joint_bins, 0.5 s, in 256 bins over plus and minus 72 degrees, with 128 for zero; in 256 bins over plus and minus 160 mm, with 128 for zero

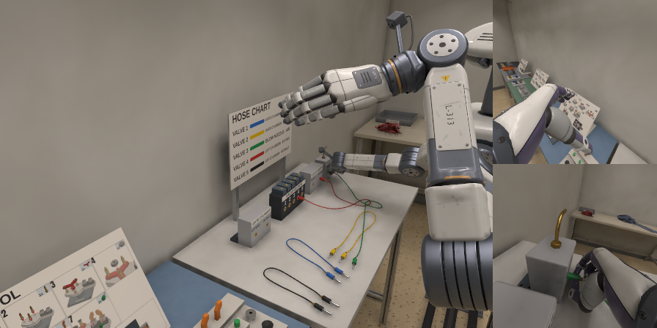R joints 39 33 -26 45 -16 -61 117, 666 -598 34, 45 -24 -86, -9 -97 22, 0, tips 16 36 105, 19 58 107, 7 45 63, -10 43 56, -22 42 51. L joints -56 85 127 133 76 -107 96, 343 433 615, 73 -16 -67, -41 -88 -24, 96, tips 15 12 123, 21 -106 124, 4 -106 125, -13 -107 122, -28 -104 102. Torso joints 812. Base. Camera 74 1041 773, 52 -77 -37, -83 -56 -1

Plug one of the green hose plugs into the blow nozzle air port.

128 128 128 128 128 128 128 22 125 107 139 125 148 138 128 128 128 128 128 128 128 128 128 128 128 128 128 128 128 128 255 128 128 128 128 128 128 128 128 128 128 128 128 128 128 128 128 128 128 128
